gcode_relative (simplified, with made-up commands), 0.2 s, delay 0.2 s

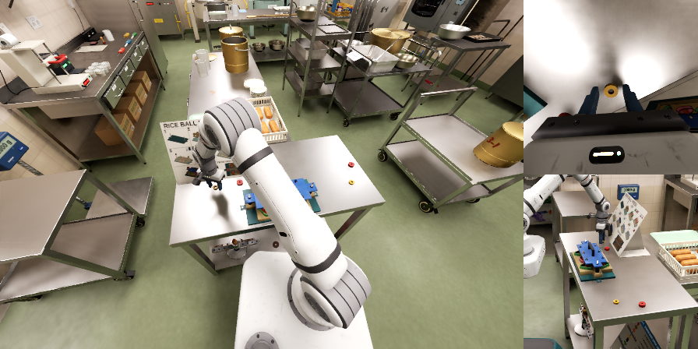R 486 406 15, 0 0 -100, 26 96 0, 44. Camera -1 154 735, 62 3 -78, 5 -100 0

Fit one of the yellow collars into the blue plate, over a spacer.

G91 G1 X0.0 Y0.0 Z0.0 A0.0 B0.0 C0.0 S21.7
